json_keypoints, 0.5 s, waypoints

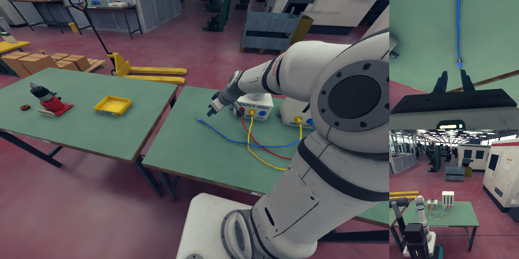R 497 212 872, 23 40 -89, -87 49 -1, 32. Base. Camera -1 170 1308, 63 17 -76, 26 -97 0
{"arm": {"points": [468.8, 163.7, 978.0, 519.4, 198.8, 871.8, 474.4, 224.4, 871.4]}, "base": [0.0, 0.0, 0.000]}

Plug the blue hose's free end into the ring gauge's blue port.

{"arm": {"points": [473.3, 193.1, 972.6, 522.2, 231.9, 866.9, 475.6, 254.5, 866.3]}, "base": [-0.2, 0.1, -0.001]}
